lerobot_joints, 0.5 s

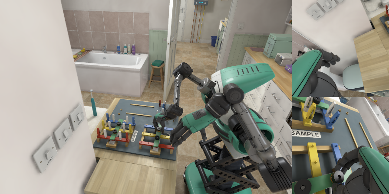R joints 142 11 -114 98 98 -98 135, 510 -30 74, 0 0 -100, 53 -85 0, 24, tips 13 26 124, 24 66 125, 6 65 126, -10 42 56, -22 42 51. L joints 147 65 -75 91 -88 108 -154, 473 347 364, 0 0 -100, -100 0 0, 96, tips 15 12 123, 21 -106 124, 4 -106 125, -13 -107 122, -28 -104 102. Torso joints 133. Base. Camera 671 794 831, -8 -84 -53, -100 9 1
{"right_j1.pos": 141.8, "right_j2.pos": 10.7, "right_j3.pos": -114.0, "right_j4.pos": 98.5, "right_j5.pos": 97.6, "right_j6.pos": -97.7, "right_j7.pos": 135.1, "right_grip.pos": 25, "right_thumb_x.pos": 12.9, "right_thumb_y.pos": 26.1, "right_thumb_z.pos": 124.1, "right_index_x.pos": 23.6, "right_index_y.pos": 65.6, "right_index_z.pos": 125.5, "right_middle_x.pos": 6.1, "right_middle_y.pos": 65.0, "right_middle_z.pos": 125.7, "right_ring_x.pos": -10.1, "right_ring_y.pos": 42.3, "right_ring_z.pos": 56.1, "right_little_x.pos": -21.8, "right_little_y.pos": 41.8, "right_little_z.pos": 50.7, "left_j1.pos": 146.8, "left_j2.pos": 64.8, "left_j3.pos": -74.7, "left_j4.pos": 90.6, "left_j5.pos": -88.1, "left_j6.pos": 108.5, "left_j7.pos": -153.6, "left_grip.pos": 100, "left_thumb_x.pos": 15.1, "left_thumb_y.pos": 12.0, "left_thumb_z.pos": 123.1, "left_index_x.pos": 21.1, "left_index_y.pos": -105.7, "left_index_z.pos": 124.2, "left_middle_x.pos": 4.0, "left_middle_y.pos": -106.2, "left_middle_z.pos": 125.3, "left_ring_x.pos": -12.5, "left_ring_y.pos": -106.9, "left_ring_z.pos": 121.5, "left_little_x.pos": -28.1, "left_little_y.pos": -104.4, "left_little_z.pos": 102.2, "t1.pos": 132.8, "forward.pos": 0.0, "left.pos": 0.0, "turn_left.pos": 0.0}

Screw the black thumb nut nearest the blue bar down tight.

{"right_j1.pos": 143.4, "right_j2.pos": 31.6, "right_j3.pos": -113.6, "right_j4.pos": 118.6, "right_j5.pos": 78.3, "right_j6.pos": -69.0, "right_j7.pos": 88.3, "right_grip.pos": 35, "right_thumb_x.pos": 13.9, "right_thumb_y.pos": 22.1, "right_thumb_z.pos": 124.1, "right_index_x.pos": 23.6, "right_index_y.pos": 70.6, "right_index_z.pos": 125.5, "right_middle_x.pos": 6.2, "right_middle_y.pos": 70.8, "right_middle_z.pos": 124.7, "right_ring_x.pos": -10.1, "right_ring_y.pos": 40.3, "right_ring_z.pos": 62.1, "right_little_x.pos": -21.7, "right_little_y.pos": 39.6, "right_little_z.pos": 55.3, "left_j1.pos": 146.8, "left_j2.pos": 64.8, "left_j3.pos": -74.7, "left_j4.pos": 90.6, "left_j5.pos": -88.1, "left_j6.pos": 108.5, "left_j7.pos": -153.6, "left_grip.pos": 100, "left_thumb_x.pos": 15.1, "left_thumb_y.pos": 12.0, "left_thumb_z.pos": 123.1, "left_index_x.pos": 21.1, "left_index_y.pos": -105.7, "left_index_z.pos": 124.2, "left_middle_x.pos": 4.0, "left_middle_y.pos": -106.2, "left_middle_z.pos": 125.3, "left_ring_x.pos": -12.5, "left_ring_y.pos": -106.9, "left_ring_z.pos": 121.5, "left_little_x.pos": -28.1, "left_little_y.pos": -104.4, "left_little_z.pos": 102.2, "t1.pos": 132.8, "forward.pos": 0.0, "left.pos": -0.1, "turn_left.pos": 0.0}
